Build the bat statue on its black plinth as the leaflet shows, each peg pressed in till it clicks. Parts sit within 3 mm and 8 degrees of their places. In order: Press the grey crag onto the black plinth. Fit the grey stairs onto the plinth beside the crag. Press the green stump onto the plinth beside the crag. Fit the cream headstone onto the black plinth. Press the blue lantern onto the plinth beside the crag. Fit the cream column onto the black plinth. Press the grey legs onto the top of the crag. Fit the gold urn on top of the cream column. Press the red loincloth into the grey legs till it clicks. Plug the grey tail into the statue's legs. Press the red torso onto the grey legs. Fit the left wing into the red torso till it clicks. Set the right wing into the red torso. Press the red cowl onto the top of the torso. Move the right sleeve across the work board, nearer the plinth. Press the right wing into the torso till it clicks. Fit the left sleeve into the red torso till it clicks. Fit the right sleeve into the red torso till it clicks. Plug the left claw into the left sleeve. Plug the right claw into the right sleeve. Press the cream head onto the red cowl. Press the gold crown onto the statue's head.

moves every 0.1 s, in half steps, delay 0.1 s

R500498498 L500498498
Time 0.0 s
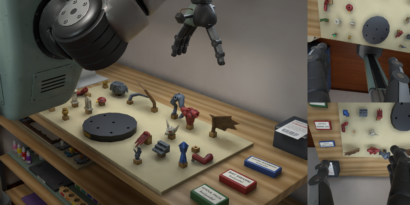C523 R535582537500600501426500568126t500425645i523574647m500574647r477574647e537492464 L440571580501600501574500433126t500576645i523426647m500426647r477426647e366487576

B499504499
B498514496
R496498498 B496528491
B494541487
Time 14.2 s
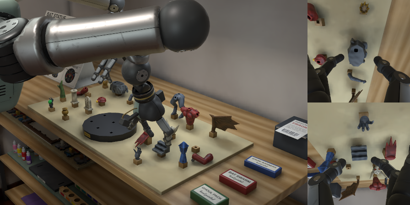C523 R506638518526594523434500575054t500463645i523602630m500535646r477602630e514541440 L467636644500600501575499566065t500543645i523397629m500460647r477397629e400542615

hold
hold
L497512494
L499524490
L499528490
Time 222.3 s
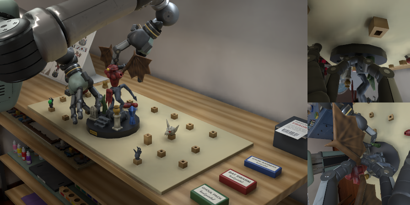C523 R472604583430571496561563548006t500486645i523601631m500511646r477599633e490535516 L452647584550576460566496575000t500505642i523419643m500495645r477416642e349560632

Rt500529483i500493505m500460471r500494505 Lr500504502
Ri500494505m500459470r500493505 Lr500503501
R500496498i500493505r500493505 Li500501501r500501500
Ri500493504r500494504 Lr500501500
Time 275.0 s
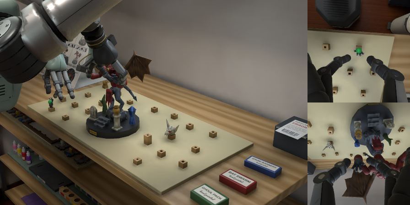C523 R473607553529589537424498565033t500473645i523599632m500524646r477596634e500512482 L409637605487599490435499576034t500527645i523397629m500475646r477398629e353538630

R492478487r500504497
R488468483
R484464480t500502500m500499500
R486468482t500505500m500496500e486472482
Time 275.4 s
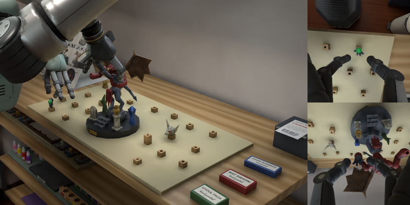C523 R471602551529589537424498565034t500473645i523603629m500524646r477603629e499509479 L409637605487599490435499576034t500527645i523397629m500475646r477398629e353538630

R490478487e484472484
R495488493t500505500m500496500
Rt500505500m500496500
Rt500505500m500496500
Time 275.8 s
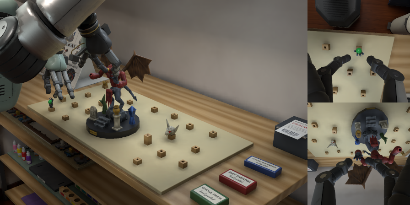C523 R469597548529588537424498565026t500478645i523603629m500521646r477603629e496504476 L409637605487599490435499576034t500527645i523397629m500475646r477398629e353538630

Rt500505500m500496500
Rt500505500m500496500
Rt500505500m500496500
Rt500505500m500496500
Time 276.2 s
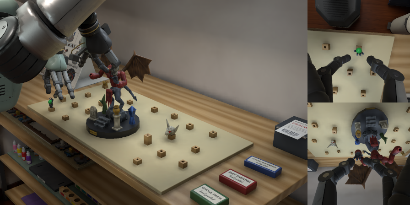C523 R469597548529589537424498565016t500483645i523603629m500516646r477603629e496504476 L409637605487599490435499576034t500527645i523397629m500475646r477398629e353538630

Rt500505500m500496500
Rt500505500m500496500
Rt500505500m500496500
R500504500t500505500m500495500e498498502
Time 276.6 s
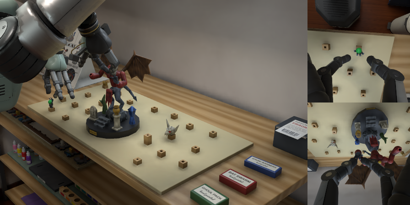C523 R469597548529589537424498565006t500488645i523603629m500512646r477603629e496504476 L409637605487599490435499576034t500527645i523397629m500475646r477398629e353538630

R502508502t500505500m500495500e494496503
R502504500t500503500m500495500
Rm500497499
Rt500506497i500498501m500490495r500498502
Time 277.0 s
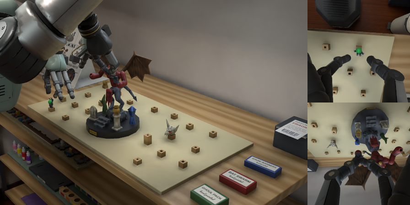C523 R469598549529588537424498565000t500493645i523603629m500508647r477603629e495503476 L409637605487599490435499576034t500527645i523397629m500475646r477398629e353538630

Rt500512495i500495504m500482491r500495504
Rt500515493i500494505m500478488r500492506
R502506500t500514493i500494505m500479489r500493505
R504510502t500514493i500494505m500478488r500494505
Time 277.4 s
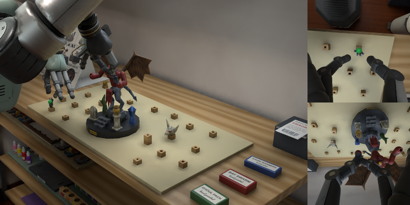C523 R469598549529589537424498565000t500495644i523598633m500507646r477596634e495503476 L409637605487599490435499576034t500527645i523397629m500475646r477398629e353538630

R506514503i500493505r500493504
R507518505i500493505r500493504
R509520505i500493504r500493504
R509522507i500494504r500493504
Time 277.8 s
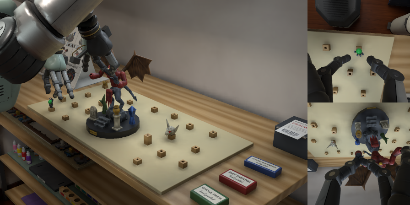C523 R469599549529588537424498565000t500495644i523590639m500507646r477588640e495504476 L409637605487599490435499576034t500527645i523397629m500475646r477398629e353538629

Ri500495503r500493504
Ri500495503r500493504
Ri500497501r500494503
hold
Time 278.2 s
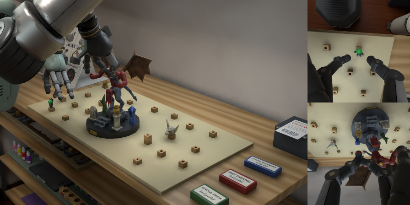C523 R469599549529588537424498565000t500496643i523584643m500508646r477581644e495504476 L409637605487599490435499576034t500527645i523397629m500475646r477398629e353538629

R509520507i500498501 L502502502
R505514506i500496502 L500512500
R502506504t500512494 L500526500
R498498500t500507496i500503498m500483492r500506497 L500530498
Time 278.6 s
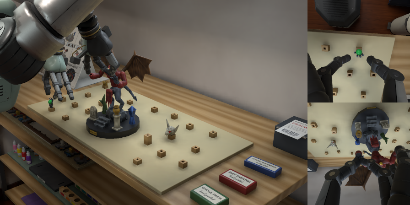C523 R469599549529588537424498565000t500496643i523580644m500508646r477578645e495504476 L409639605487599490435499576034t500527645i523397629m500475646r477398629e353539630

R494490497t500498499i500513492m500495497r500515491 L498528496
R493488495t500492501i500519487m500504500r500519489 L495524494
Rt500492501i500516489m500505501r500516489 L493520493
Ri500510493r500512491 L495514493
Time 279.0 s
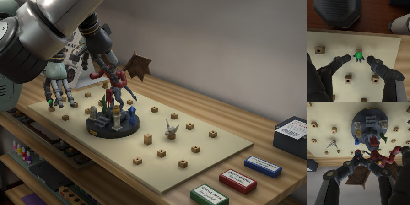C523 R469598549529589537424498565000t500491644i523593636m500508646r477594636e495503476 L409645605487599489435499576034t500527645i523397629m500475646r477398629e355542630

Ri500505496 L497510494
Ri500504497r500504496 L500506498
Rr500504496
hold
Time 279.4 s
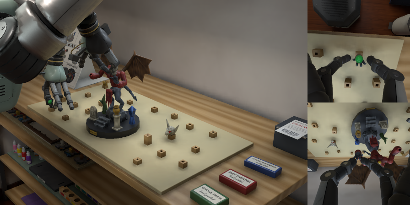C523 R469597548529589537424498565008t500486645i523601630m500511647r477599632e495503475 L408648604487599490435499576034t500527645i523397629m500475646r477398629e355544631

Rr500502498 Lt500498500m500501500
L498498496t500495500m500504500
hold
Rr500502498 Lt500495500m500504500
Lt500495500m500504500
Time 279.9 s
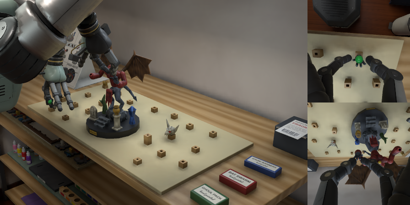C523 R469597548529589537424498565008t500486645i523603629m500511647r477597634e495503475 L408648604487599490435499576028t500524645i523397629m500478646r477398629e355544631

Lt500495500m500504500
Rr500503497 Lt500495500m500504500
Lt500495500m500504500
Lt500495500m500504500
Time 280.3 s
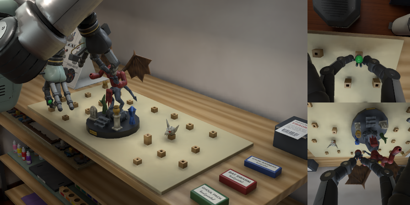C523 R469597548529589537424498565008t500486645i523603629m500511647r477596635e495503475 L408648604487599490435499576019t500518645i523397629m500482646r477398629e355544631

Lt500495500m500504500
Rr500505496 Lt500499500m500501500
Lt500494498i500501501m500509497r500501501
Lt500489495i500504504m500517493r500504504
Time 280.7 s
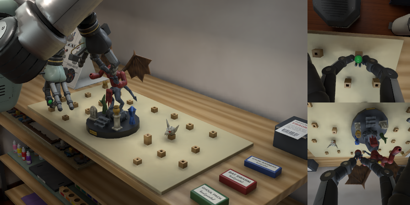C523 R469597548529589537424498565008t500486645i523603629m500511647r477596635e495503475 L408647604487599490435499576014t500516645i523397629m500484647r477398629e355544631

Rr500504496 Lt500485493i500507506m500522490r500507506
Rr500504496 Li500507506r500507506
Lt500485494i500506505m500522490r500507505
Rr500503498 L500498498i500507505r500507505
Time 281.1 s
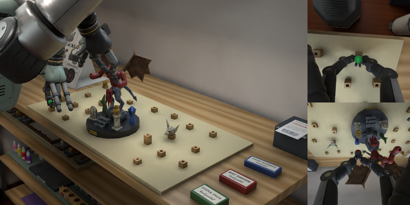C523 R469597548529589537424498565008t500486645i523603629m500511647r477599633e495503475 L408648604487599490435499576011t500514645i523404635m500486646r477404635e355544631

Li500506504
Rr500504496 Lr500507504
R500496496r500502498 L500496498i500505503
R497484492 L500488498i500505503r500505503
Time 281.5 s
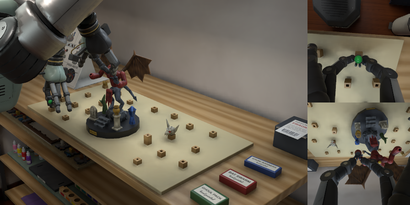C523 R469597548529589537424498565008t500486645i523603629m500511647r477601630e495503475 L408648604487599490435499576011t500514645i523411639m500486646r477412640e355544631

R497470488 L500476498i500505503r500505503
R512456483 L500460496502500500500
R532450478498498500500e507494435 L501448494504500498500i500503502e493470495
R560460479488490501500e516508432 L509434487507498495500e491462493
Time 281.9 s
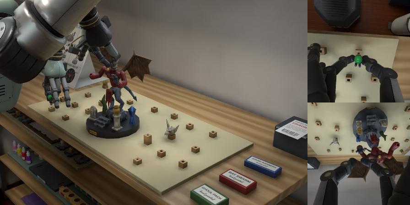C523 R470590546529589537424498565008t500486645i523603629m500512647r477602629e494501470 L408641604488599490435499576011t500514645i523416642m500486646r477418643e353542630

R580478481478484503500t500499500m500502500e524522447 L518424480509496491500e493458491
R585500486474480505500t500495500m500505500e523526473 L527418473511496489500i500500499e498438482
R579516491474478505500t500492500m500509500e511512493 L533414468515496486500e507432477
R572526492474476505500t500489500m500511500e501500508 L536416460516496484500e515436476
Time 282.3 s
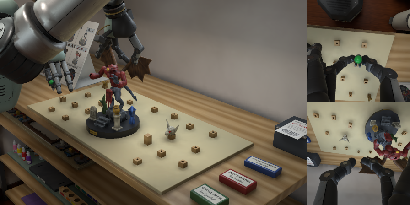C523 R487587542522594525416505554013t500484645i523603629m500514647r477602629e498504458 L413624600496600498433498574011t500514645i523418643m500486646r477418644e351531627

R566532494474476505500t500488500m500512500e503504524 L539420453516496482500i500504502e520426467
R562540497474476505500t500490500m500510500e508514537 L547424450516496482500e532424462
R558548497477478507500t500493500e509520547 L552432448516496482500e542436461
R557554502477476509500e510522555 L558442443516496480500e556444459
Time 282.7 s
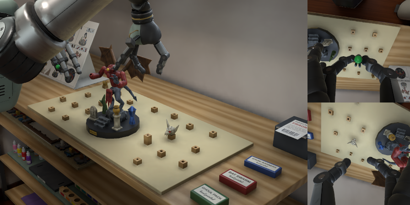C523 R501596541514599509407509537037t500472645i523603629m500527647r477602629e499506462 L423607590509599511430498572011t500514645i523420645m500486646r477418644e356515620

R555560504477476511500e509530563 L564452440516496480500e567448454
R549568506477476511500e512542571 L564468440516496480500e579456449
R545576507479476510500e509548579 L562484443516496480500e585468448
R538584512481478512500e502552584 L555500453512496483500e583482452
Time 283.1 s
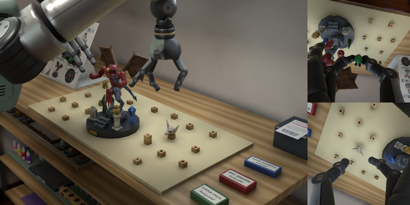C523 R513610542504600493402506518042t500470645i523603629m500529647r477602629e502512475 L437598578523594524428500569011t500514645i523421645m500486646r477418644e370503610

R528590517483480512500 L546514464509498487500e572494461
R513586523491488505500 L532520480507498489500
R501578524496496500500 L519520494507498491500
R488560521 L506510497
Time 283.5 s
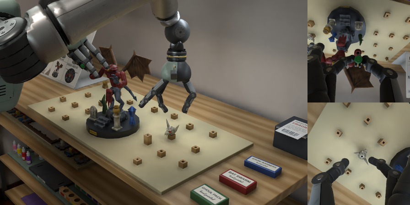C523 R519629546499598482400500506042t500469645i523603629m500529647r477602629e502524492 L447602572531590531426502568011t500514645i523422645m500486646r477418644e386500600

R484540518
R487518510
hold
hold
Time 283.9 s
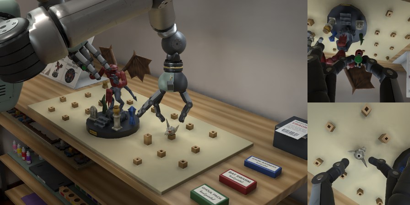C523 R517637550499598482400500506042t500469645i523603629m500529647r477602629e502531498 L447602572532589532426502568011t500514645i523422645m500486646r477418644e388501599

hold
L500502500
L502504500500498498500
L502506500
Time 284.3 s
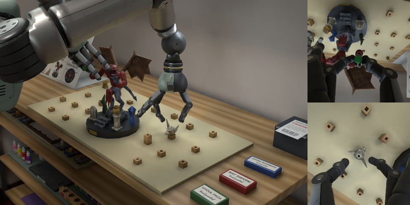C523 R517637550499598482400500506042t500469645i523603629m500529647r477602629e502531497 L447603572532589532426502568011t500514645i523422645m500486646r477418644e389501599

L500504502
L500504502
L500502502
L500502500
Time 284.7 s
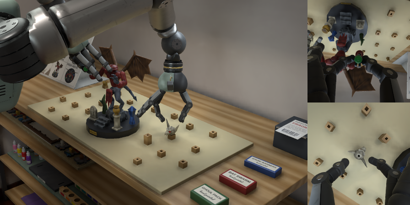C523 R517637550499598483400500506042t500469645i523603629m500529647r477602629e502531497 L448604572533589533426503567011t500514645i523422645m500486646r477418644e390502600

L500504500
hold
L500502502
hold
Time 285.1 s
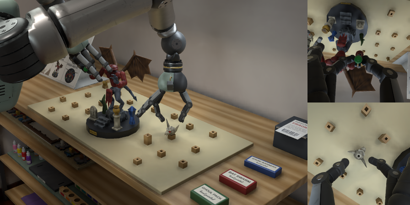C523 R517637549499598483400500506042t500469645i523603629m500529647r477602629e502531498 L448604572533589533426503567010t500514645i523422645m500486646r477418644e390502600

hold
L498498496
L495492494
L496494496
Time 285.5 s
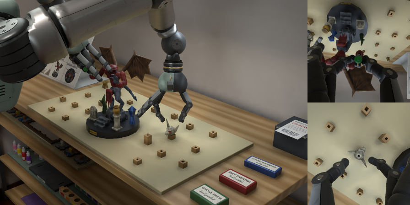C523 R517637550499598482400500506042t500469645i523603629m500529647r477602629e502531498 L448604572533589533426503567011t500514645i523422645m500486646r477418644e390502600

L496498500
L498502502
hold
L500502500
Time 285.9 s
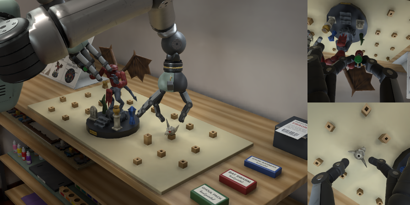C523 R517637550499598483400500506042t500469645i523603629m500529647r477602629e502531497 L448604572533589533426503567011t500514645i523422645m500486646r477418644e389502600

L500502500
L500502502
L502504502
hold
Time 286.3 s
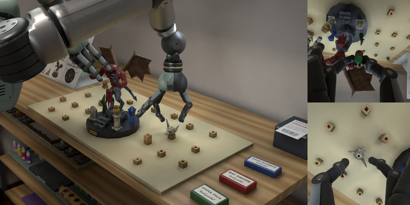C523 R517637549499598483400500506042t500469645i523603629m500529647r477602629e502531497 L448604573533589533426503567010t500514645i523422645m500486646r477418644e389502600

hold
L498498498
L495494494
L495496494502500498500
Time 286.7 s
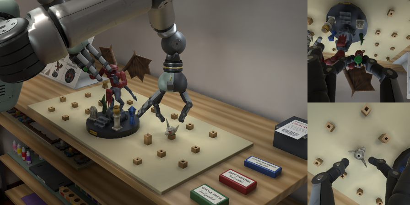C523 R517637550499598482400500506042t500469645i523603629m500529647r477602629e502531498 L448604573533589533426503567011t500514645i523422645m500486646r477418644e389502600

hold
L498500498502500498500
L500502500
L500502502
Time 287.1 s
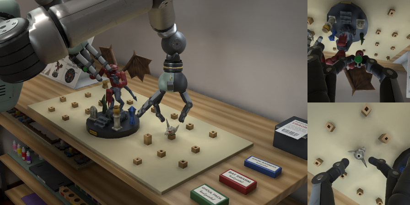C523 R517637549499598483400500506042t500469645i523603629m500529647r477602629e502531497 L448604572534588534426503567011t500514645i523422645m500486646r477418644e390502599

L500502502
L500504502
hold
L502504502
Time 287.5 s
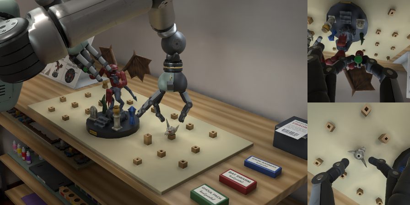C523 R517637549499598483400500506042t500469645i523603629m500529647r477602629e502531497 L448604572534588534426503567010t500514645i523422645m500486646r477418644e390502600

hold
hold
L498498498
L496494496
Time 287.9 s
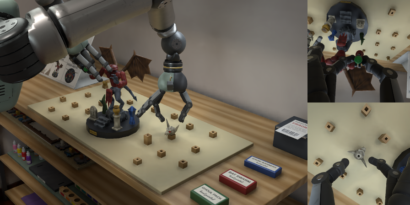C523 R517637549499598483400500506042t500469645i523603629m500529647r477602629e502531498 L448604572534588534426503567010t500514645i523422645m500486646r477418644e390502600

hold
L496498498
L498500500
hold
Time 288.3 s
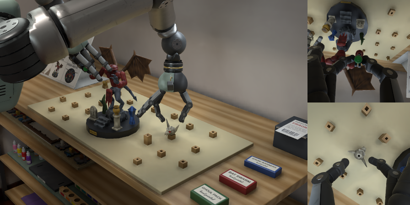C523 R517637550499598482400500506042t500469645i523603629m500529647r477602629e502531497 L448604572534588534426503567010t500514645i523422645m500486646r477418644e390502600

L500502500
L500504502
L500504502
hold
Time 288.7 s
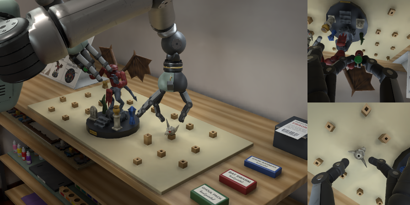C523 R517637549499598483400500506042t500469645i523603629m500529647r477602629e502531497 L448604573534588534426503567010t500514645i523422645m500486646r477418644e390502600

L502504502
hold
hold
Lt500490496i500501500m500516493r500501500
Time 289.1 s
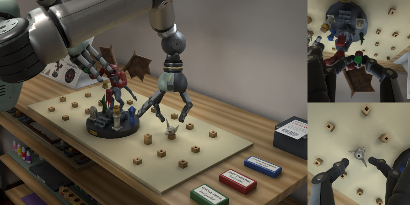C523 R517637550499598482400500506042t500469645i523603629m500529647r477602629e502531498 L449605573534588534426503567010t500514645i523422645m500486646r477418644e390503600

Lt500492497m500513495
L498498496502500500500t500494498i500501500m500510496r500501500
L498500498507500493500t500493497m500511496r500502501e510494485
L500504500511500489500t500492497m500512495r500503501e515484470
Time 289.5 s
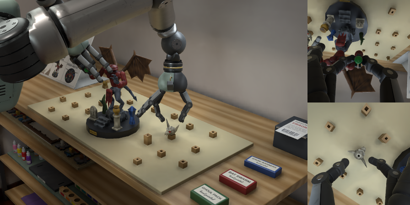C523 R517637550499598482400500506042t500469645i523603629m500529647r477602629e502531497 L449605573534587535426503567012t500515645i523423645m500486646r477420644e391503600

L502506500507500491500e511482473
L502504502
L500502502t500490496m500514494e502496496
L500500500t500492497m500511496
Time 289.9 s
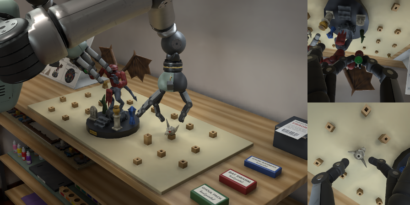C523 R517637549499598483400500506042t500469645i523603629m500529647r477602629e502531497 L449606573539584538426504567011t500515645i523423645m500486646r477423645e393499594

Lt500497499m500504499
Lt500501500m500499500
hold
Lt500501500m500499500
Lt500501500m500499500
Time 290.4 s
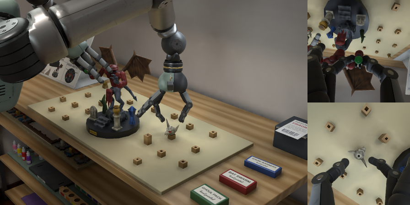C523 R517637550499598482400500506042t500469645i523603629m500529647r477602629e502531498 L449606574539584538426504567013t500516645i523423645m500485646r477423645e393498594

Lt500503500m500497500
Lt500509500i500492496m500493500r500492496
Lt500511499i500486492m500491500r500486492
Lt500508500i500486492r500486492
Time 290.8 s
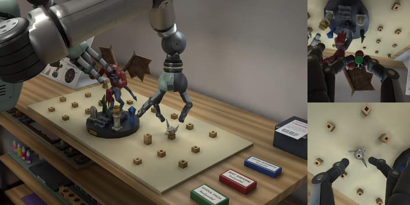C523 R517637550499598483400500506042t500469645i523603629m500529647r477602629e502531497 L449606574539584538426504567019t500519645i523422645m500482646r477421645e393499594

Li500487491r500487491
Li500490493r500490493
L498498498i500492495r500492494
L493490495i500495497
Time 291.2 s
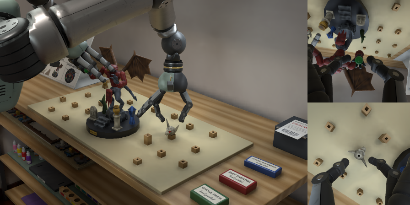C523 R517637550499598483400500506042t500469645i523603629m500529647r477602629e502531497 L449606574539584538426504567034t500527645i523405635m500475646r477405635e393499594

L489478489i500495496r500496497
L486468482502498504500r500497498
L483464478503496506500t500498500m500501501r500497498
L488468479503496506500t500495500m500504501
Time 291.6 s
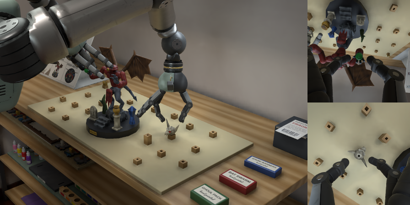C523 R517637550499598482400500506042t500469645i523603629m500529647r477602629e502531497 L447602572538584539426503567034t500527645i523400632m500475646r477399630e391496592

L492478487t500495500m500504500
L495490493500498502500t500495500m500506500
L498496498500498502500t500495500m500506500
Lt500495500m500505500
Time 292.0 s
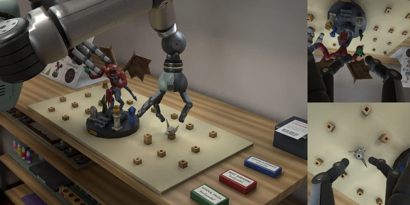C523 R517637549499598483400500506042t500469645i523603629m500529647r477602629e502531498 L445598568534585541424500565026t500522645i523400632m500479647r477397629e390492588

Lt500495500m500506500
Lt500495500m500506500
Lt500495500m500506500
Lt500495500m500506500
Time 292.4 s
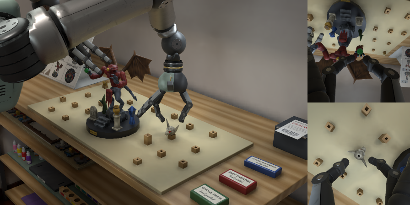C523 R517637550499598482400500506042t500469645i523603629m500529647r477602629e502531498 L446597569534585541424499565014t500517645i523400632m500486647r477397629e390492588

Lt500495500m500506500
Lt500495500m500506500
Lt500495500m500505500
L498504500t500495500
